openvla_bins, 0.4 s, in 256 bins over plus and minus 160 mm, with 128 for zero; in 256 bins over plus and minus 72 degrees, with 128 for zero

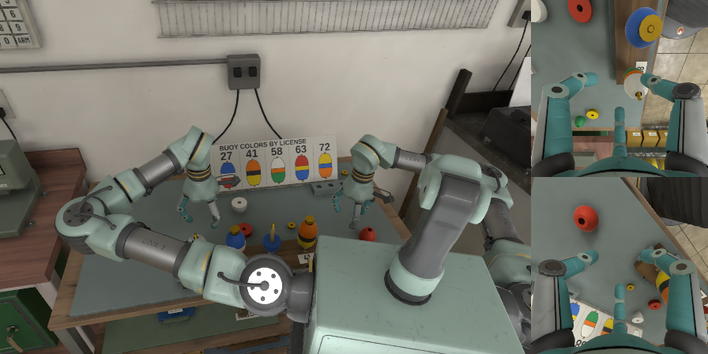R 266 117 1026, -3 77 63, -92 23 -33, 68, tips 0 -42 146, 36 21 147, -36 21 147. L -169 109 925, -2 77 64, 66 49 -57, 68, tips 0 42 146, 36 -21 147, -36 -21 147. Base. Camera 890, 3 -77 -63

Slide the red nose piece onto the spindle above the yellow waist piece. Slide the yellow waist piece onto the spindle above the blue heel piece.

176 146 166 128 128 128 123 128 128 128 128 128 128 128 128 128 83 132 146 129 105 110 122 128 128 128 128 128 128 128 128 128 128 128 128
